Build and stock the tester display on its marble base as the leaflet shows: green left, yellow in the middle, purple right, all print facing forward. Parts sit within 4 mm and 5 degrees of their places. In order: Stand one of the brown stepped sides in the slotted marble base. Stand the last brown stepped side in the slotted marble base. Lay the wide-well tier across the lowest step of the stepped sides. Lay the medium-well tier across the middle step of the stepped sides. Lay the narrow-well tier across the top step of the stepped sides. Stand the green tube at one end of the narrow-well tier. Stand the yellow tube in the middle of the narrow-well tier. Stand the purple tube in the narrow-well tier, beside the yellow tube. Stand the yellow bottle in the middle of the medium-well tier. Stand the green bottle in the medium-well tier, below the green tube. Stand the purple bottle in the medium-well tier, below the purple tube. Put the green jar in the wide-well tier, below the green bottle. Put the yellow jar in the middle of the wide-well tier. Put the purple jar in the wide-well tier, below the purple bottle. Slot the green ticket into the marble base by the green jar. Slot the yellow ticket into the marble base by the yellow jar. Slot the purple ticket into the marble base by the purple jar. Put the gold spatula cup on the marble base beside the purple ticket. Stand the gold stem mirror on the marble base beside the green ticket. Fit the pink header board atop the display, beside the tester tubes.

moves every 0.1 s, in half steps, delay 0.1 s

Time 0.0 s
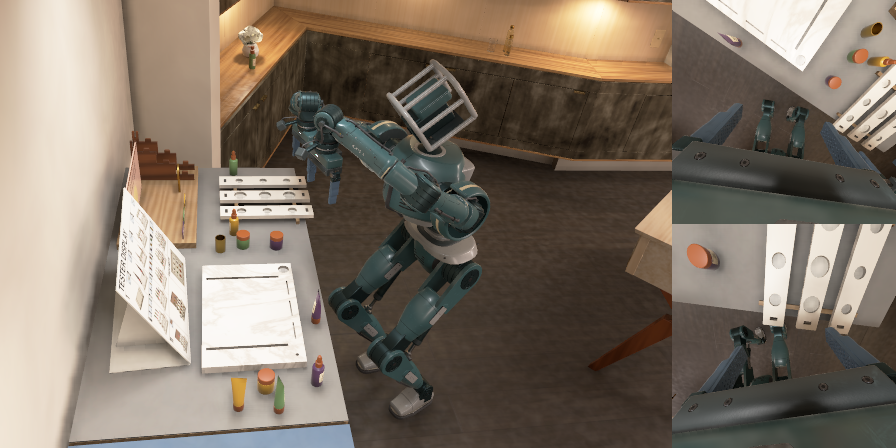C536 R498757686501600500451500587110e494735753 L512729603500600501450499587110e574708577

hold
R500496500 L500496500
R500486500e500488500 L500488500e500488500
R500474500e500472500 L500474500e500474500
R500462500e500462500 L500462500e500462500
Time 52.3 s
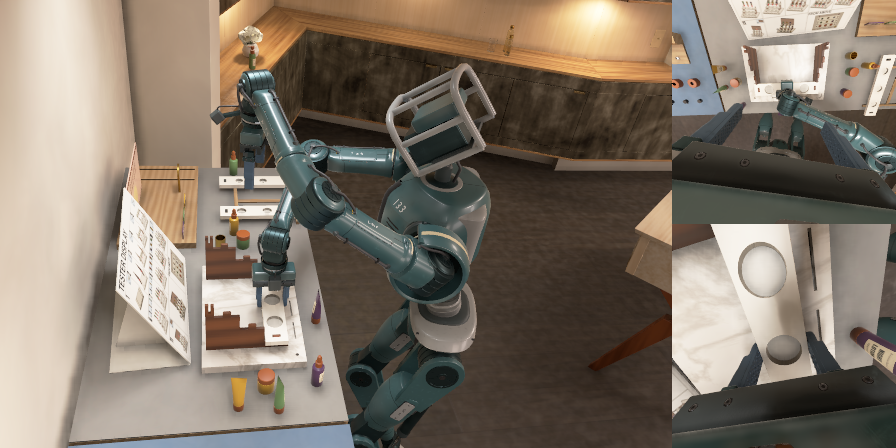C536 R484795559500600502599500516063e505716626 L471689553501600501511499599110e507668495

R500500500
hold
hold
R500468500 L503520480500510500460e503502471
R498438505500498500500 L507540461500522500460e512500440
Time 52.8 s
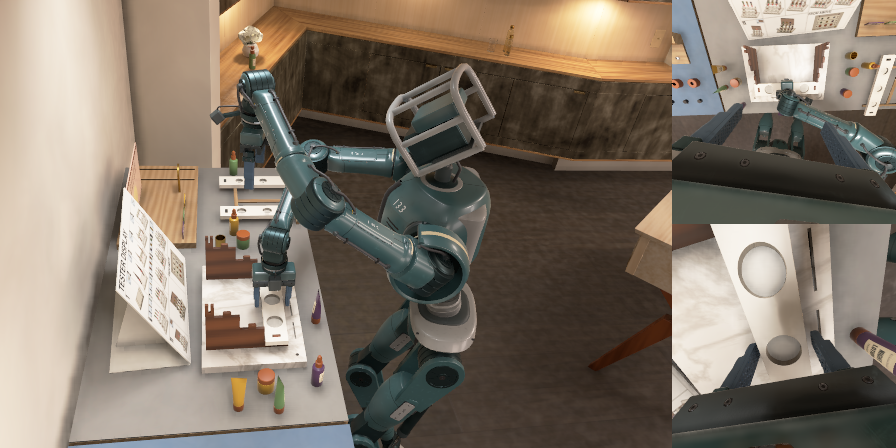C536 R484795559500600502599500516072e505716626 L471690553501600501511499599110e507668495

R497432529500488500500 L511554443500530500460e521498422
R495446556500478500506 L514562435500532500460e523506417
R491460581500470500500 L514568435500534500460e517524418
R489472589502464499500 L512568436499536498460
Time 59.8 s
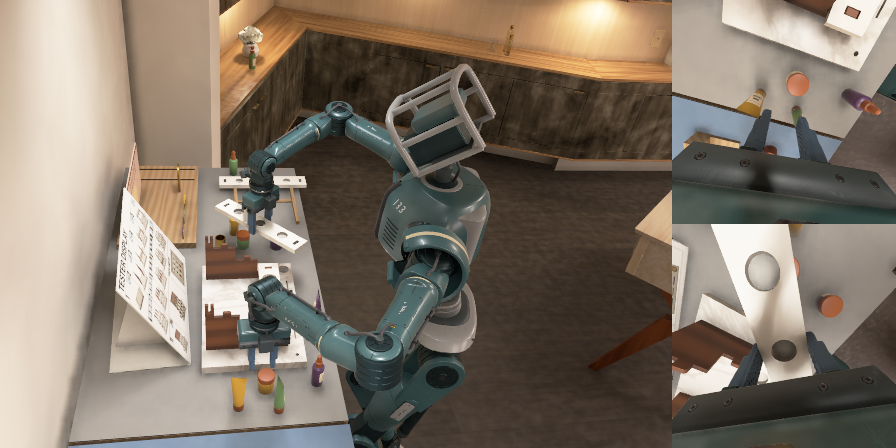C536 R471773612501600501562498578058e522704667 L485774485500600500597500523036e539708434

R497486405500536500500e460490435
R500486402498536501500e463490431
R498486403498534501500e466492428
R498486403500534500500e468496424
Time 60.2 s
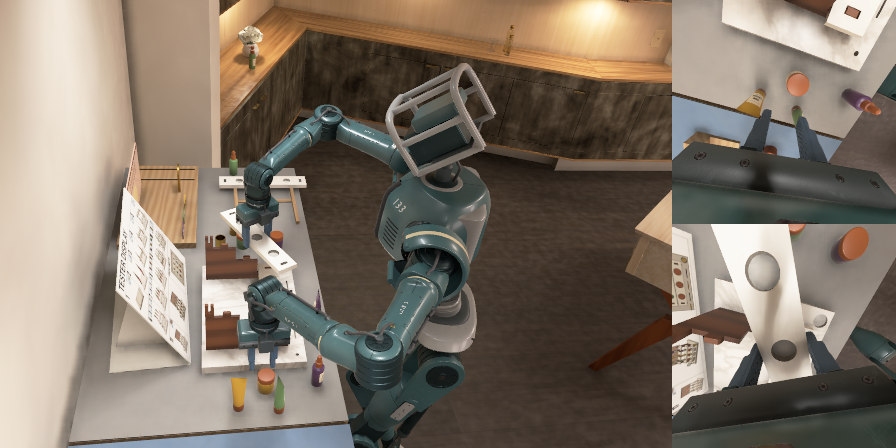C536 R470770592501600502581499559058e513701653 L485774485500600500597500523036e539708434

R499486404500536500500e475492423
R500486406498536501500
R499488409500536500500
R501492412500534500500
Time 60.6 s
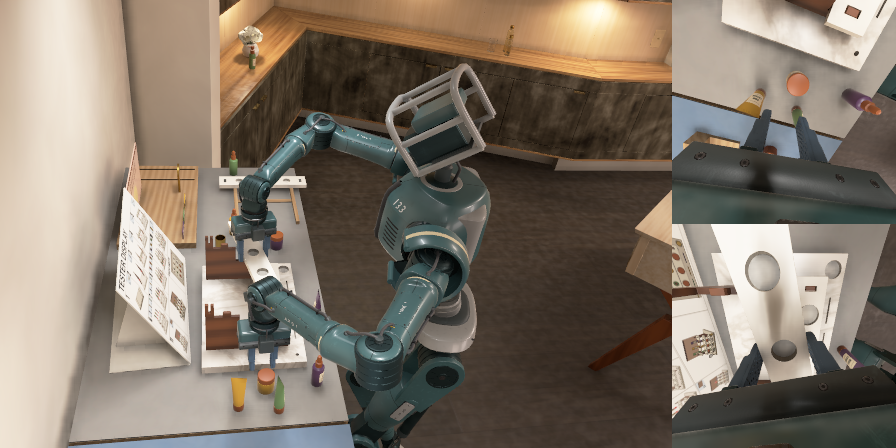C536 R469768571501600501594499535058e507700636 L485774485500600500597500523036e539708434

R501514426500528500500
R499538440498520501500
R497552468498510501500
R500552491e496522484
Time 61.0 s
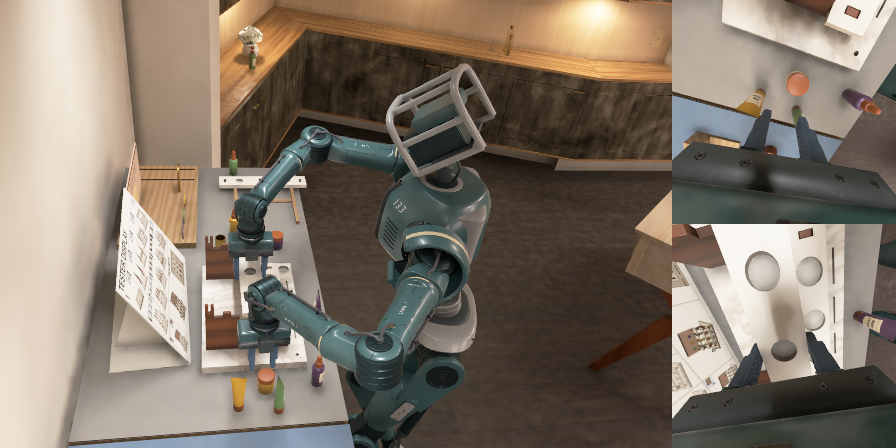C536 R469773556501600501599499517058e505703621 L485774485500600500597500523036e539708434

R501534502
hold
R500498500
hold
R500498500
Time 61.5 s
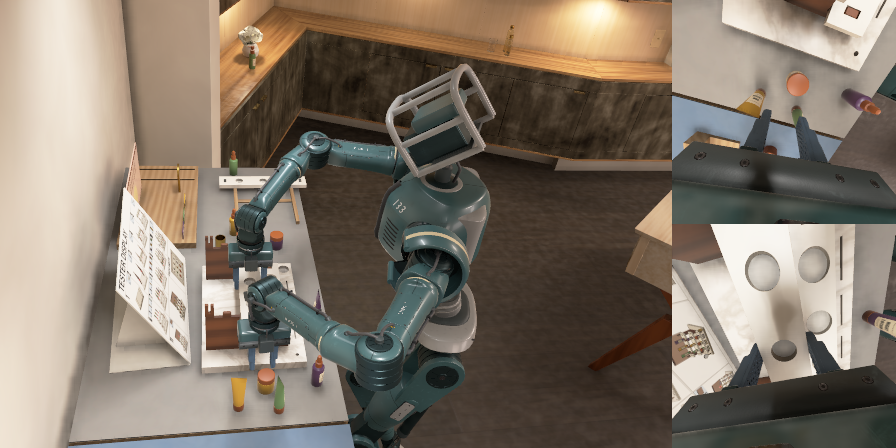C536 R469779556500600501599499517058e505707619 L485774485500600500597500523036e539708434

R499504498
R499512498500502500500
R499512498
R499508498
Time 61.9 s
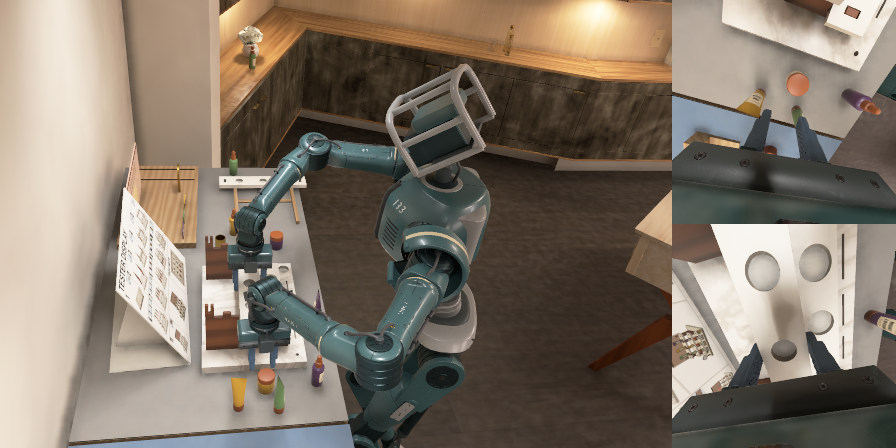C536 R469780556501600501599499516058e505707619 L485774485500600500597500523036e539708434

R500506500
R500506500
hold
hold
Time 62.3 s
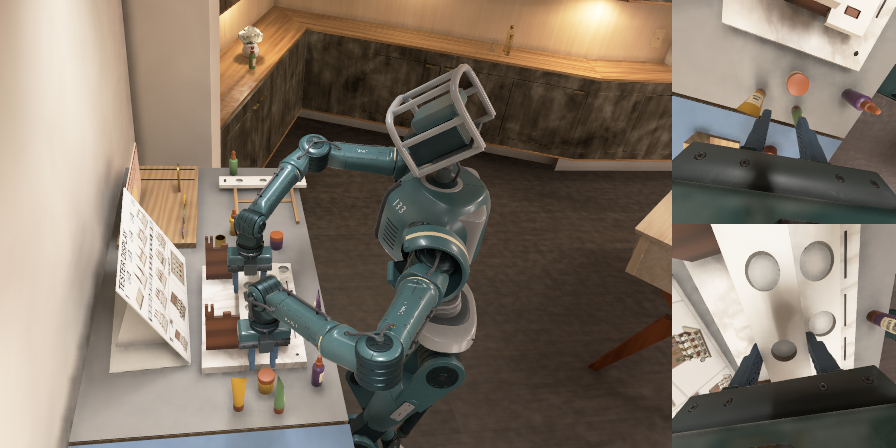C536 R469782556501600501599499516058e505709618 L485774485500600500597500523036e539708434

hold
R500506500
R500514500
R500512500
R500504500501500502514
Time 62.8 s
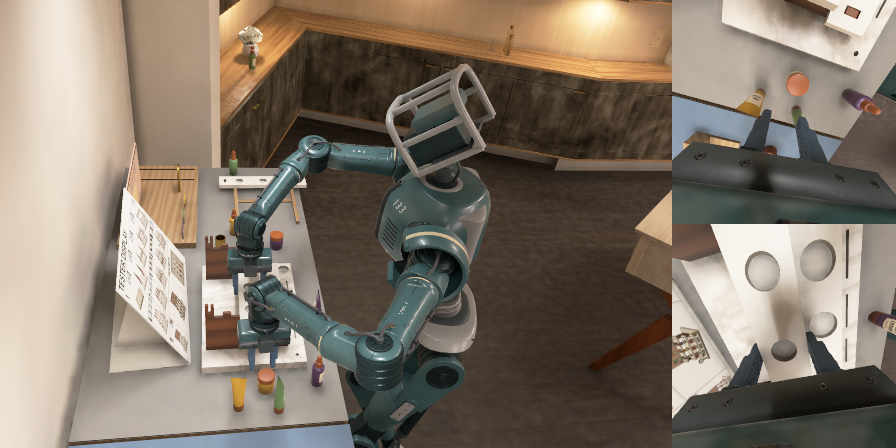C536 R469784556501600501599499516058e505710618 L485774485500600500597500523036e539708434

hold
hold
hold
hold
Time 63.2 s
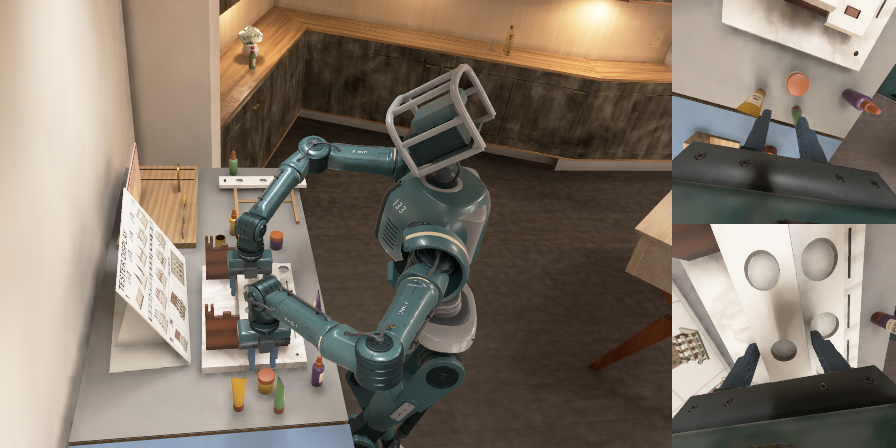C536 R469784556500600501599500516072e505710618 L485774485500600500597500523036e539708434

hold
R500472500
R502444504
R514442529
R529460557500500500506e507462568
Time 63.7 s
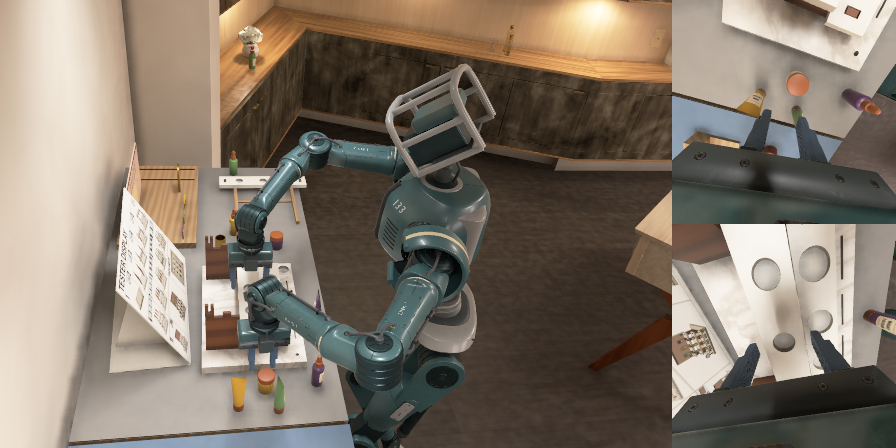C536 R469777557500600501599500516072e505707619 L485774485500600500597500523036e539708434

R536482580e513472588
R543498590e520484597
R545510594e525490595
R545512594
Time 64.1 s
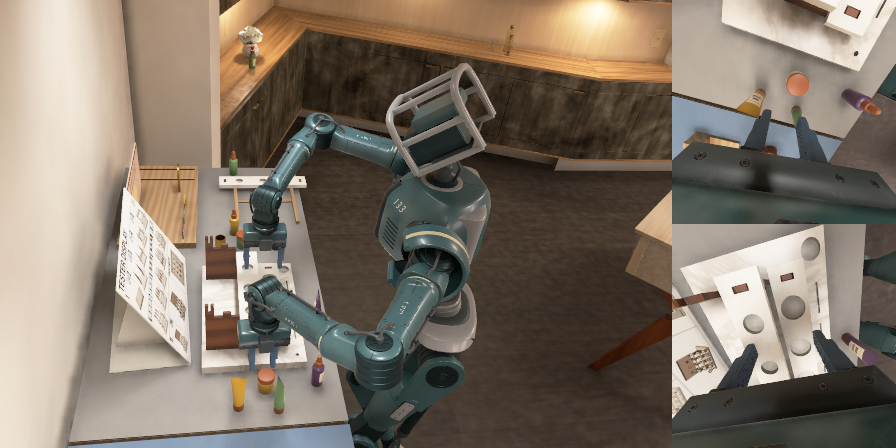C536 R478774574499600501599501516078e507701637 L485774485500600500597500523036e539708434

R547516593
R547520593
R543526590
R543536590e550508576
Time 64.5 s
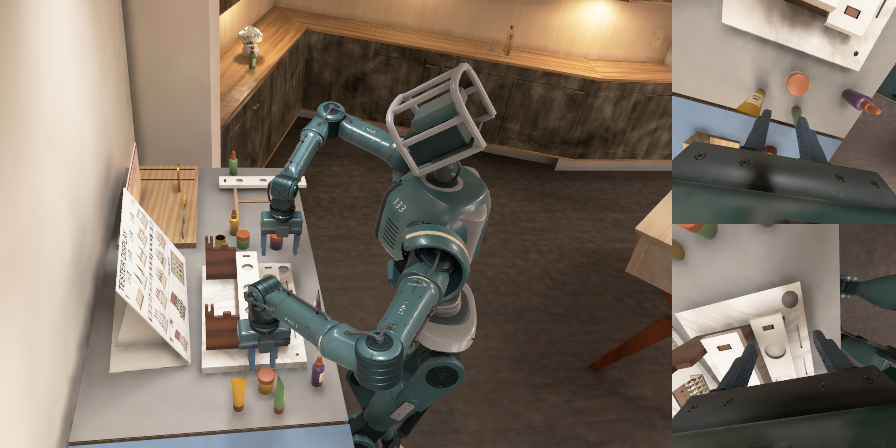C536 R488777593499600501599500516078e515701657 L485774485500600500597500523036e539708434

R544540587
R542540582
R534534568
R523526551
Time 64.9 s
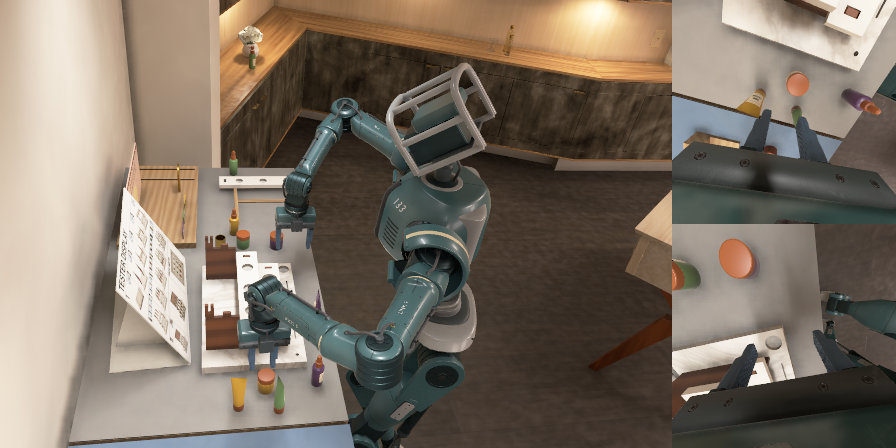C536 R497786612500600501599500516078e527704673 L485774485500600500597500523036e539708434

R513514529
R505506511
hold
hold
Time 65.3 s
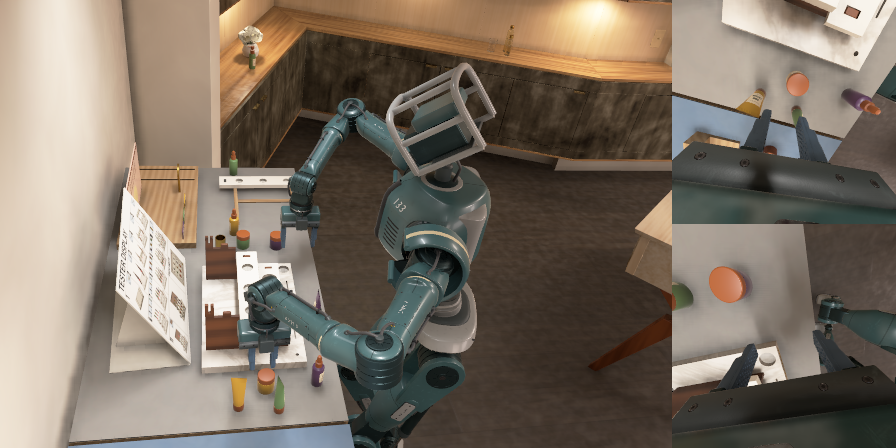C536 R499788617500600501599500516078e532706678 L485774485500600500597500523036e539708434

B500499501
B503495509
B508488524
B514480541
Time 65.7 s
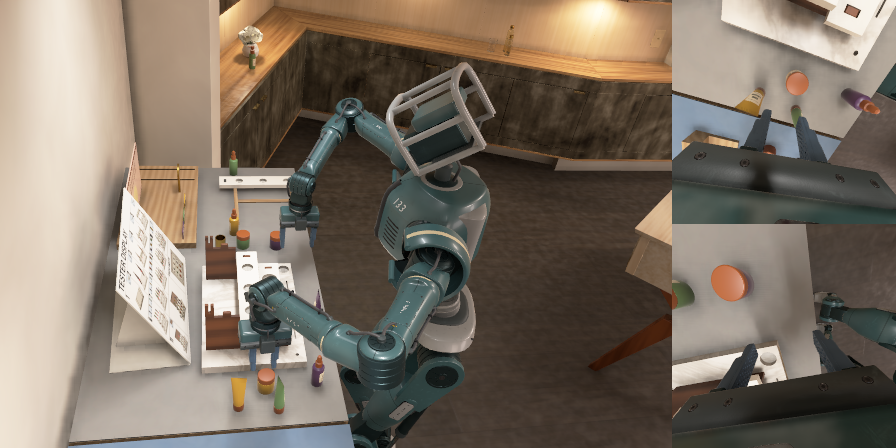C536 R498788616500600501598500518078e531706678 L486774484500600500597500525036e540708434

B518474552
B520471558
B519472556
B517475550
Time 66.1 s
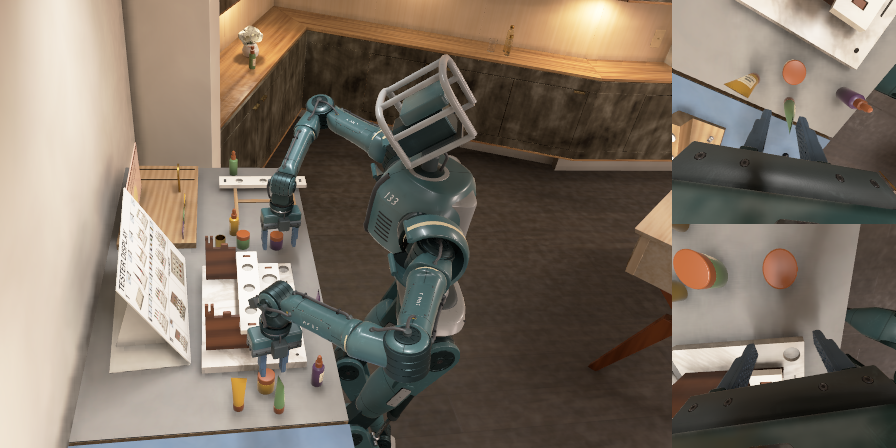C536 R483788613500600501594499533078e509706679 L492774481500600500592500540036e552708439

B513482537
B507490521
hold
hold
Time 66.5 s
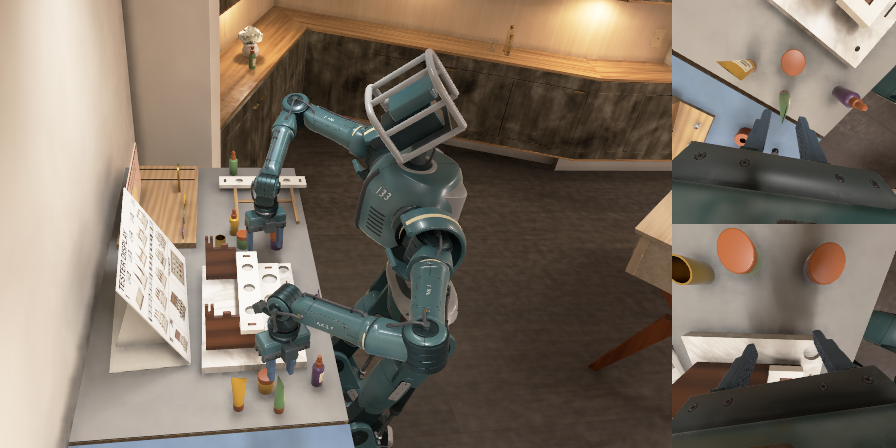C536 R474788610500600501591499542078e490706678 L495774479500600500588500548036e562708444

hold
hold
hold
hold
